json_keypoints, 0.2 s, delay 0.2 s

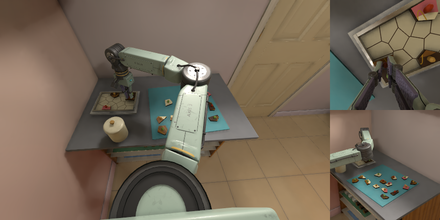R 762 170 52, 0 0 -100, 50 87 0, 11. Base. Camera 232 -5 541, 63 -4 -77, -7 -100 0
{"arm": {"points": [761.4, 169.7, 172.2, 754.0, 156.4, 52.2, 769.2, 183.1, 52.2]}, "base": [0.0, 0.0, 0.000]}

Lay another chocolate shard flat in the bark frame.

{"arm": {"points": [761.3, 169.7, 163.5, 754.6, 157.6, 43.5, 768.6, 182.2, 43.6]}, "base": [-0.1, 0.2, 0.000]}
